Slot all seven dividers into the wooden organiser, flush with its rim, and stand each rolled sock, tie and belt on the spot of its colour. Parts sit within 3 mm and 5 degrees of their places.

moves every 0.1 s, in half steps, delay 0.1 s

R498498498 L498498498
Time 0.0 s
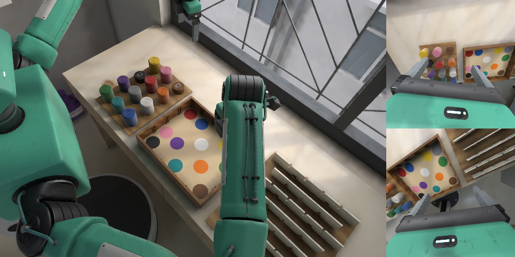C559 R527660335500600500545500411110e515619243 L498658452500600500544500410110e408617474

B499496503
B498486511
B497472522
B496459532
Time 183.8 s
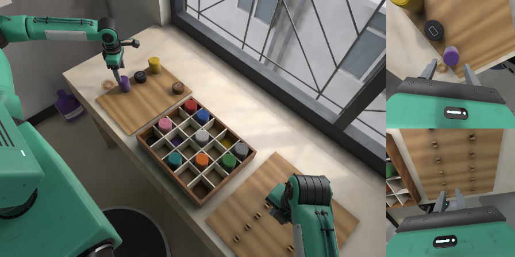C559 R565692294500600500570500428024e554645202 L426711447500600501496501400067e336642424

hold
hold
L500498498
L502498498
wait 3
L500512498
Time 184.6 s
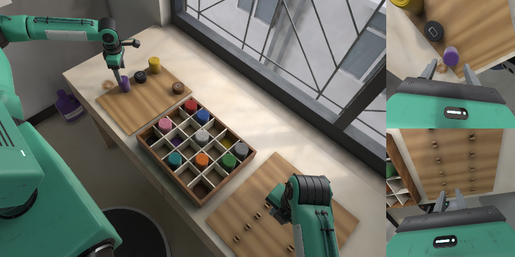C559 R565692294500600500570500428024e554645202 L426711447500600501496501400067e336641424

L500528498
L500540498
L500544498500498498493
L500538498
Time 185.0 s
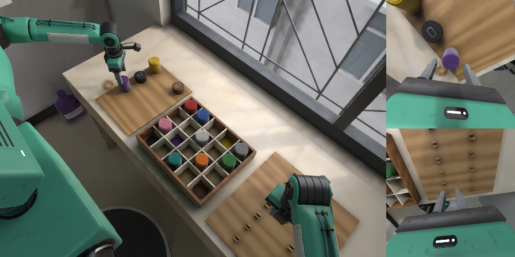C559 R565692294500600500570500428024e554645202 L427716447500600501496501400067e337643425

L498522498500500500500
L498510498
hold
hold
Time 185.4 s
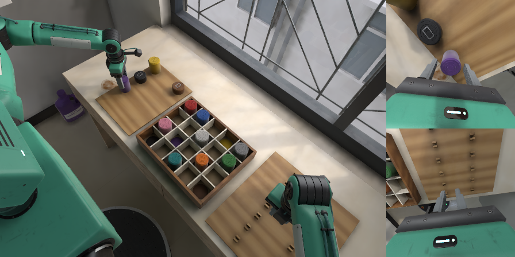C559 R565692294500600500570500428024e554645202 L426722447500600500496500400067e338644425

L500498498500500500482
hold
hold
hold
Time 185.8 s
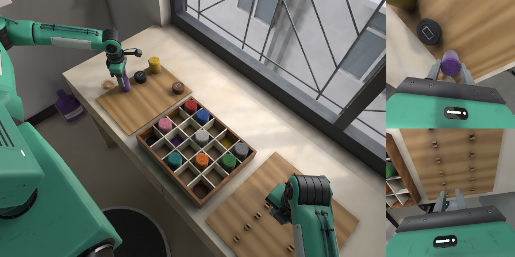C559 R565692294500600500570500428024e554645202 L427722446500600500496500400047e338644426

hold
hold
L498484498500500500497
L498468498
L500440498e495484497
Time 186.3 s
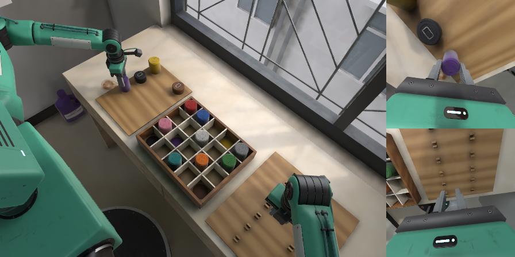C559 R565692294500600500570500428024e554645202 L426721446500600500496500400044e338644425

L501416496e497478496
L512406484e506474499
L524414470e517472504
L545442449e536470511
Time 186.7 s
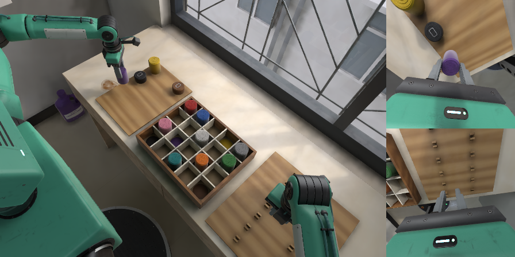C559 R564692294500600500570500428024e554645202 L427706445500600500496500400044e336640424

L563472429e553470517
L570492422e563472519
L569496420e575476520
L569498420e577476517
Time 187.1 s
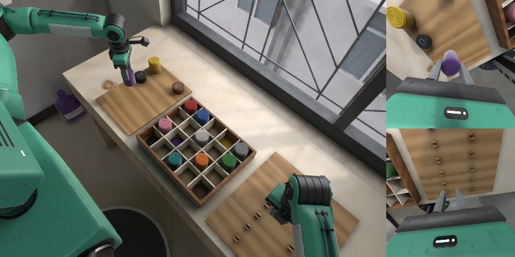C559 R565692294500600500570500428024e554645202 L440698432500600501497501400044e347634427

L570498422e583476515
L570498422e586474510
L569500420e592478507
L569498420e595480503
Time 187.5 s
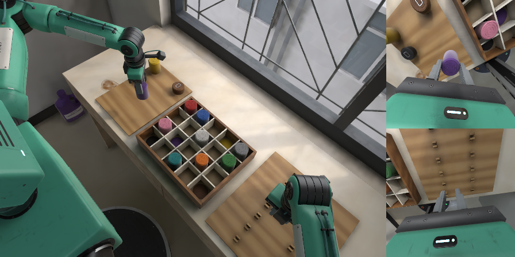C559 R565692294500600500570500428024e554645202 L455698414500600501497500400044e364628430

L568498422e595482499
L570498422e600480492
L568498422e599486488
L568498422e600488482
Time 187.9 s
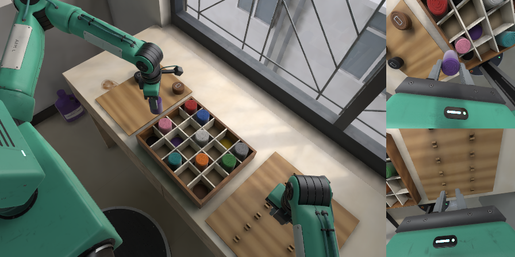C559 R565692294500600500570500428024e554645202 L471698396500600500496500400044e385623429

L564500426e596490478
L556508438e584496478
L543518449
L524530468
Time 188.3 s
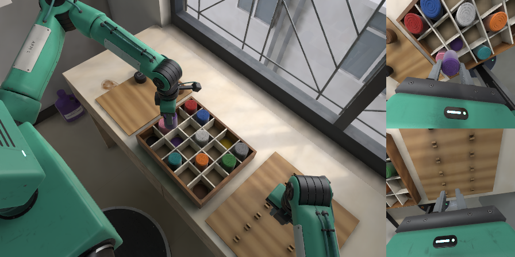C559 R565692294500600500570500428024e554645201 L485699380500600500496500400044e405621425

L510534486
L502528498
L498518500
hold
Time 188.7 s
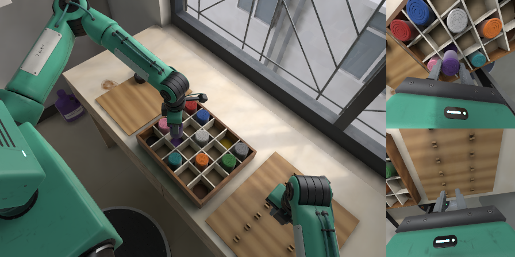C559 R565692294500600500570500428024e554645202 L489706376500600500496500400044e412624423

L498500498
hold
hold
hold
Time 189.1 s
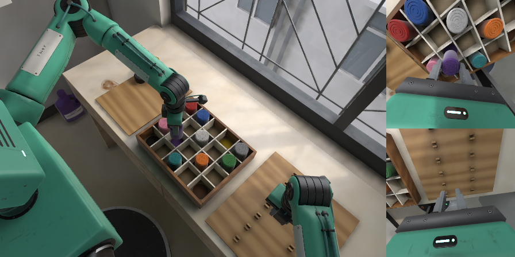C559 R565692294500600500570500428024e554645201 L489707376500600500496500400044e413625423

hold
L496498503
L494498503
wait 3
L498512498
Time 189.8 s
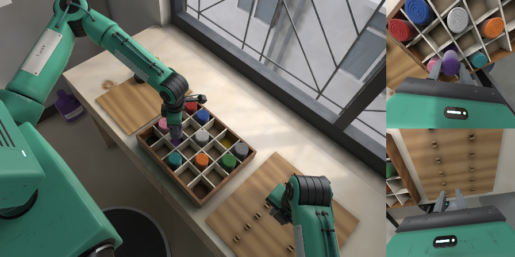C559 R565692294500600500570500428024e554645201 L489707376500600500496500400044e412625424

L498526498
L498542498
L498550500e516524500
L496550501e514524500
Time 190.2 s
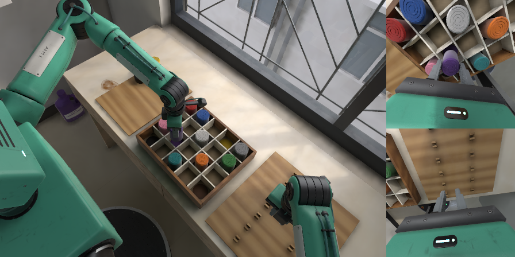C559 R565692294500600500570500428024e554645201 L489712376500600500496500400044e413628424

L496544499502500500500e514522500
L496532499e510518501
L498518500e508512499
L498508500
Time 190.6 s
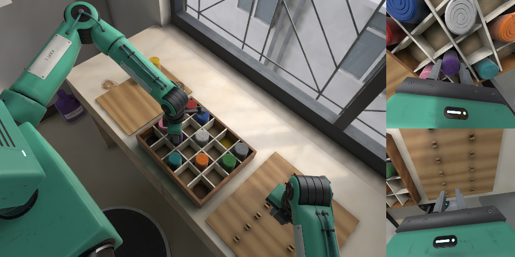C559 R565692294500600500570500428024e554645201 L488722376500600501496501400044e416632424

hold
hold
L498500500500502500516
hold
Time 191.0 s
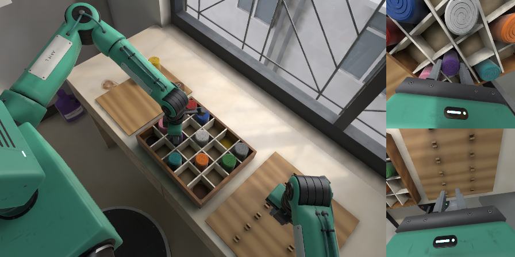C559 R565692294500600500570500428024e554645201 L489723376500600501496501400047e416633424

hold
hold
L496496499
L496484499
L498468500
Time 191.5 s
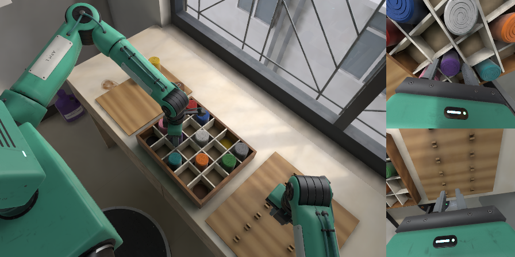C559 R565692294500600500570500428024e554645201 L488723376500600501495501400060e416633424

L497440505
L494422513
L484430543e453468509
L472452575498498500503e437480515
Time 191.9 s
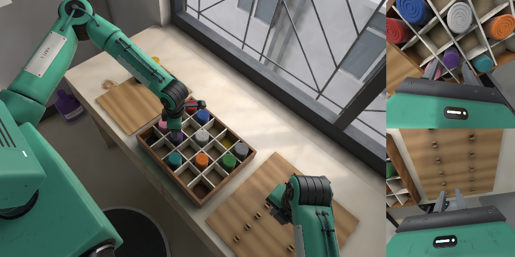C559 R565692294500600500570500428024e554645201 L488712377500600501495501400060e413628424

L467476596
L466492602500500500500
L466500602
L466498602500500500503e443512512
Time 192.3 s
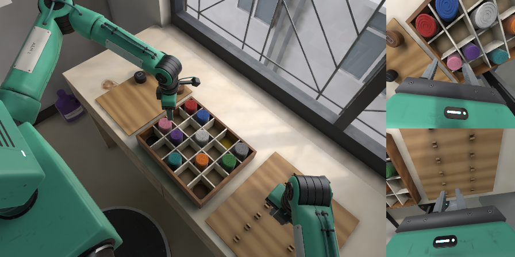C559 R565692294500600500570500428024e554645202 L482705396500600500496500400063e397626428

L466498602
L464498604
L464500604
L466498604502500500500e462508503
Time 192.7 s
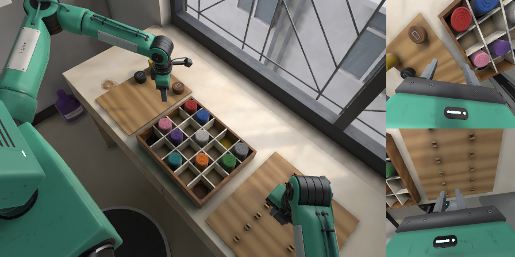C559 R565692294500600500570500428024e554645201 L476705419500600500496500400066e385630431

L466498602
L468496599502500500504
L466498600
L466500602e490510501
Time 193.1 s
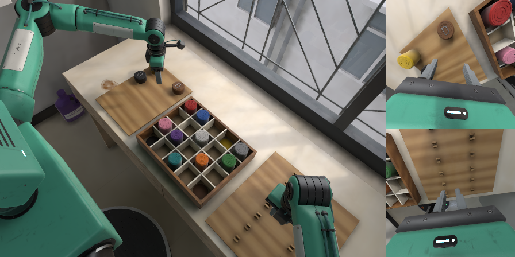C559 R565692294500600500570500428024e554645201 L469705442500600500496500400068e377632432

L467500598e498510502
L469498595e502510502
L472500585e510510503
L476502572e512512502
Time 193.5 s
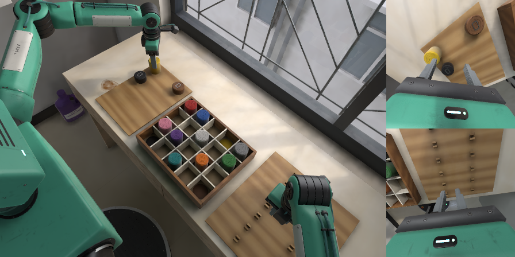C559 R565692294500600500570500428024e554645201 L462705464500600500496500400070e375635432

L483514551502500500503e512514502
L488524530
L494522513
L497516505
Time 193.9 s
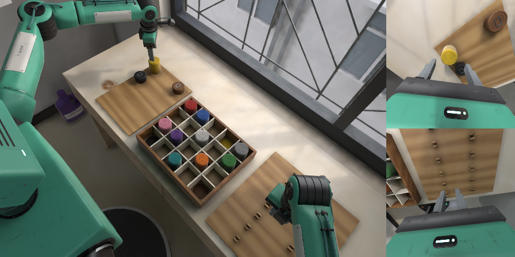C559 R565692294500600500570500428024e554645201 L458709476500600500496500400073e376637433

hold
L500500498
hold
hold
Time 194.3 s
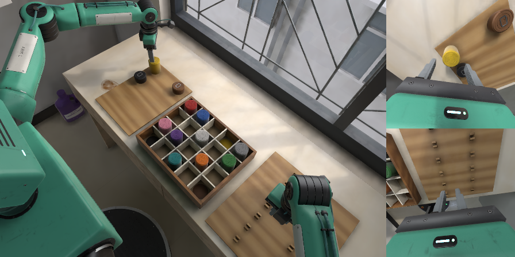C559 R565692294500600500570500428024e554645201 L458711477500600501496501400073e376639433

hold
hold
hold
L499498496
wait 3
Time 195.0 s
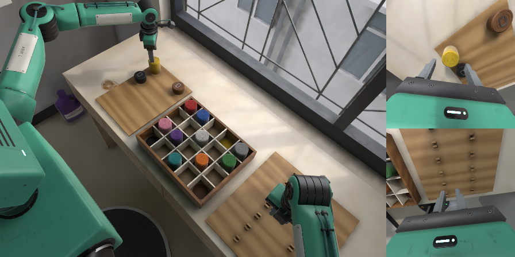C559 R565692294500600500570500428024e554645201 L459711476500600501496501400073e376639433

L498512500
L498526498
L500540498
L500546498498500498491
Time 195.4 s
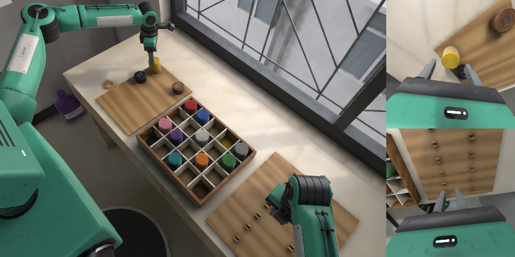C559 R565692294500600500570500428024e554645201 L458715476500600501496501400073e377640433

L500536498
L498522498500500500500
L498508498
hold
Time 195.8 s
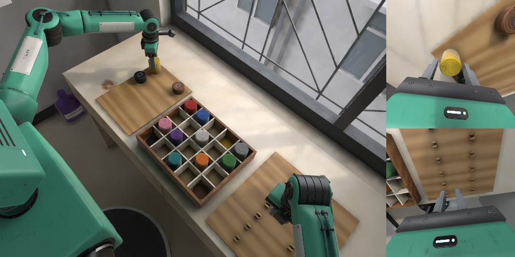C559 R565692294500600500570500428024e554645201 L459722476500600500496500400064e378644434

hold
L500498500500500500460
L500498500500500500460e510494499
L498498498500500500460
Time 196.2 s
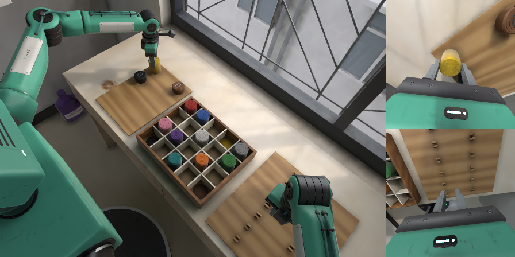C559 R565692294500600500570500428024e554645201 L459722476500600500496500400052e378644434

L498498498500500500490
L498498498500500500490
L498498498500500500490
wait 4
L500484498
L500468498
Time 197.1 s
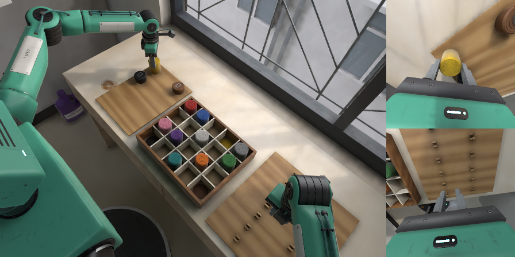C559 R565692294500600500570500428024e554645201 L458722476500600500496500400052e378643434

L498438498
L499416496
L510406484e503460494
L522414469
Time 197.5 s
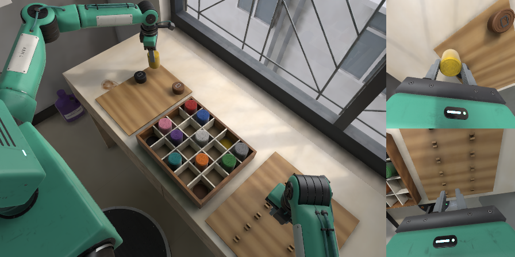C559 R565692294500600500570500428024e554645201 L459710476500600500496500400052e376639433

L543442446
L558474425
L565492416e544484496
L565496416e550484495
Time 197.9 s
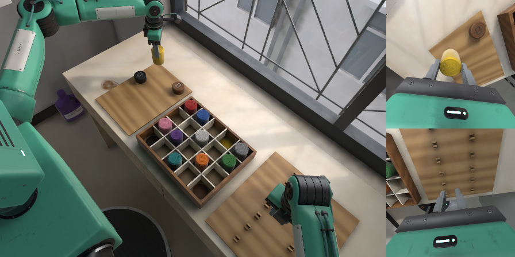C559 R565692294500600500570500428024e554645201 L467698465500600500496500400052e380633432

L565498414e552490495
L565498416e553492492
L565500414e561494491
L565498416e563494489
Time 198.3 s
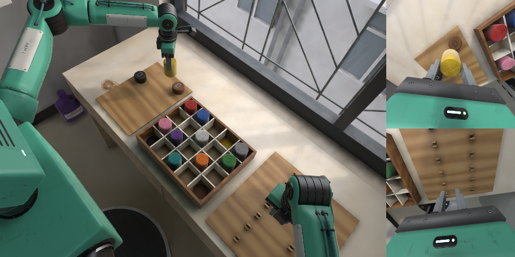C559 R565692294500600500570500428024e554645201 L482698447500600500496500400052e390629430

L565498414e567496487
L565498416e568494482
L565498416e572492478
L565498418
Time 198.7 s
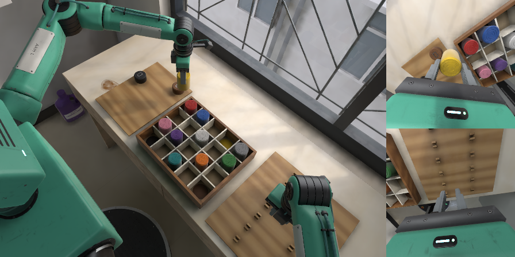C559 R565692294500600500570500428024e554645201 L496698428500600500496500400052e403627427

L565498416
L563498416500500500500
L565496416e578496463
L565498416e577498459
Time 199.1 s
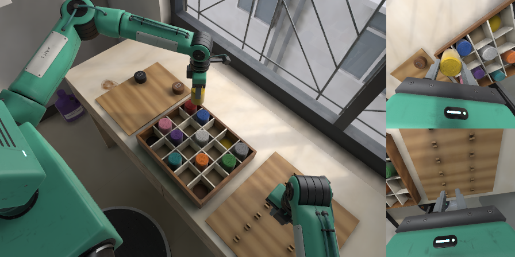C559 R565692294500600500570500428024e554645201 L511698410500600500496500400052e419627421

L563498418e576500455
L561498419
L563496418
L560500423
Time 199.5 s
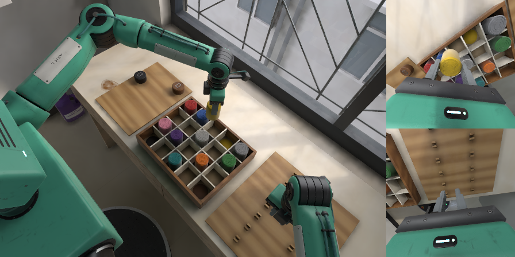C559 R565692294500600500570500428024e554645201 L525698391500600500496500400052e435626412

L551510434e561510449
L539520448e552514456
L524528468502500498500
L510534484
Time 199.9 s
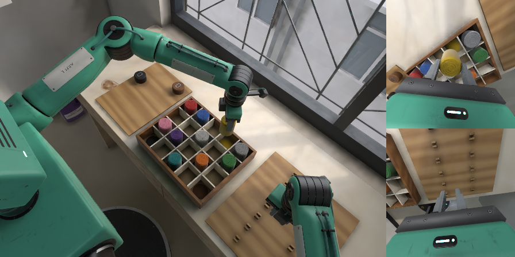C559 R565692294500600500570500428024e554645202 L537700376499600500496500400052e448628401

L499528496
L496518499
hold
L498500498
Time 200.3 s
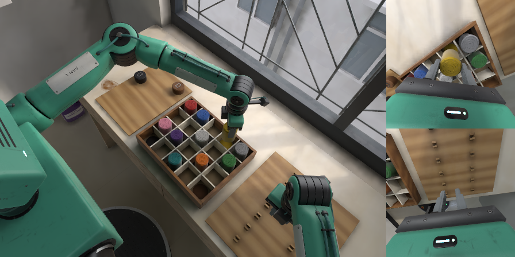C559 R565692294500600500570500428024e554645202 L538706374500600500496500400052e450632400

L498498500
hold
hold
hold
hold
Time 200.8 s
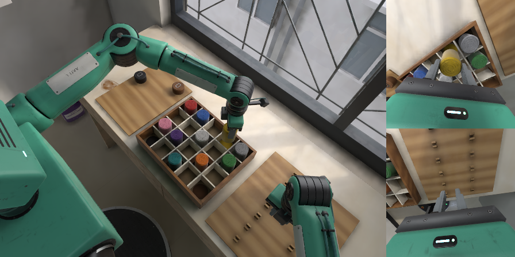C559 R565692294500600500570500428024e554645201 L538707374500600500496500400052e450632400

L496498501
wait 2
L496496501
hold
L496504499
L498518498
L498534498
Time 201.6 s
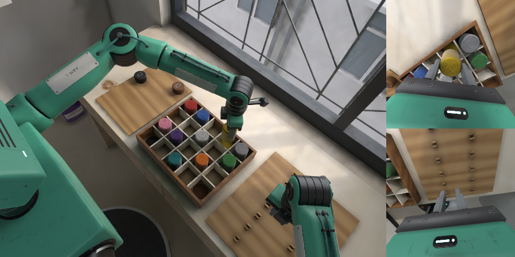C559 R565692294500600500570500428024e554645202 L538707374500600500496500400052e450632400

L498546500
L496550501e510528497
L496548501500500500500e511526494
L496536501e511524494
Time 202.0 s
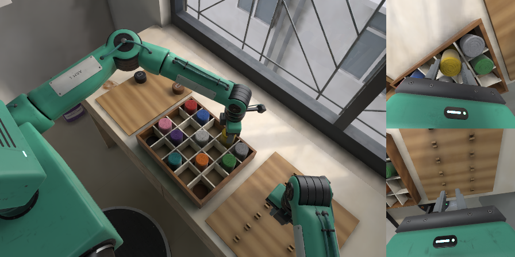C559 R565692294500600500570500428024e554645202 L538717374500600500496500400052e451638400

L498524500e507516495
L498510500e507510495
hold
hold
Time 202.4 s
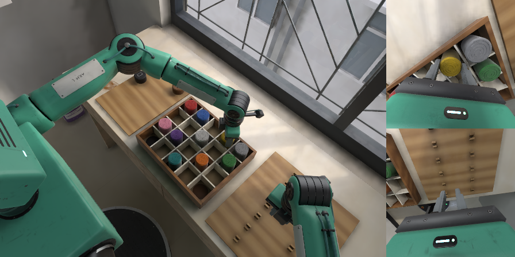C559 R565692294500600500570500428024e554645202 L538723374500600500496500400052e452640400

hold
L496500501500500500512
hold
hold
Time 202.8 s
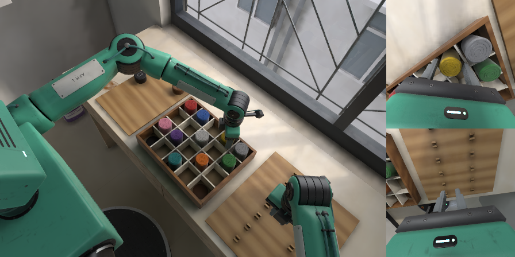C559 R565692294500600500570500428024e554645202 L538723374500600500496500400064e452640400

hold
L498494500
L498482498
L496466501
L492440503
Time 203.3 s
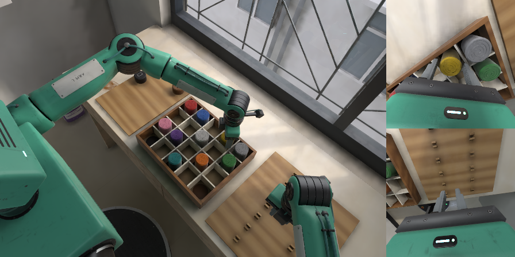C559 R565692294500600500570500428024e554645202 L538722374500600500496500400064e452640400

L485420510
L460428532e461458528
L435454554e442464545
L421478568e429480554
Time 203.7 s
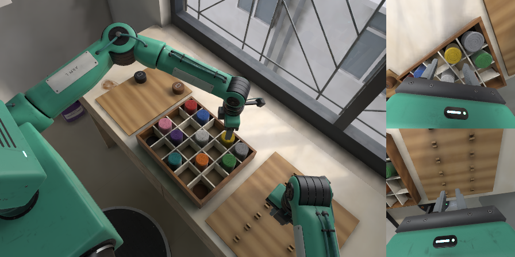C559 R565692294500600500570500428024e554645202 L534708377500600501496501400064e446632404

L415494572498500500503e423492557
L415500571e424494551
L417498570
L415498572
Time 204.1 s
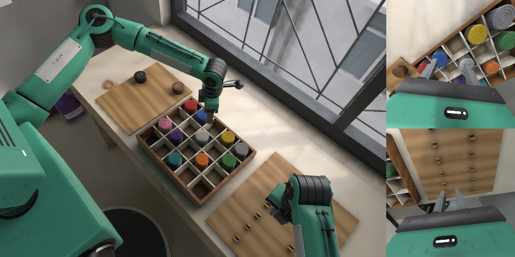C559 R565692294500600500570500428024e554645202 L517705393500600500496500400067e429628416

L415498572
L415498572e418500532
L415500572500500502503e419496526
L415498571
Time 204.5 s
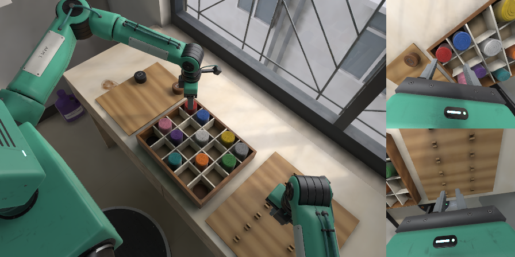C559 R565692294500600500570500428024e554645201 L500705409500600500496500400067e409628425

L415498572
L417500572e417508516
L417500570500500500504e419508511
L417498570e420508507
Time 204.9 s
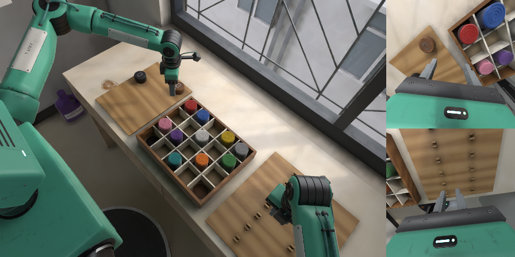C559 R565692294500600500570500428024e554645201 L482705425500600500496500400070e390629430

L415498572
L417498570
L417498570
L417498570500500500503e433512495
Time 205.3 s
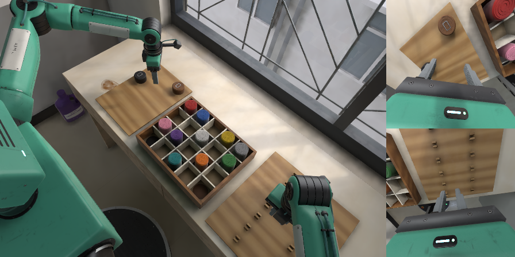C559 R565692294500600500570500428024e554645201 L464705441500600500496500400071e372632432

L423500567e445508494
L430504560e455512494
L442512549e465512495
L460524534e482514499
